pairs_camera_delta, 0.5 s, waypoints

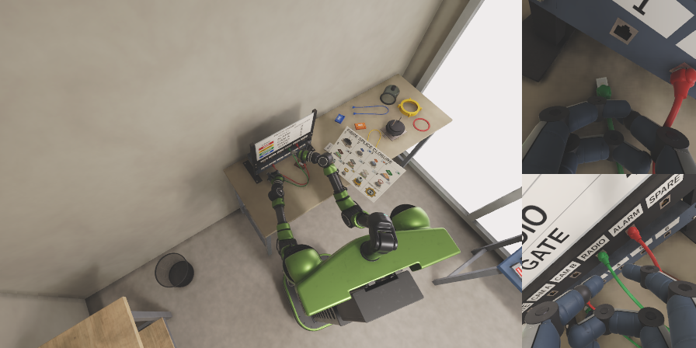R 212 -134 1727, -34 -23 91, 93 7 37, 0, tips 0 -15 147, 12 22 147, -12 -22 98. L 72 8 1882, -28 -27 92, 64 -77 -3, 0, tips 0 10 146, 12 10 129, -12 22 97. Base. Camera 2552, -5 -44 -89

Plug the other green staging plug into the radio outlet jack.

R: thumb thumb_x=+0 thumb_y=+0 thumb_z=+0 index index_x=+0 index_y=+1 index_z=+0 middle middle_x=+0 middle_y=+0 middle_z=-1 | L: position x=-8 y=+19 z=-8 rotation rx=-0.1 ry=-0.1 rz=+0.0 thumb thumb_x=+0 thumb_y=-6 thumb_z=-2 index index_x=+0 index_y=+3 index_z=-2 middle middle_x=+0 middle_y=+0 middle_z=+0
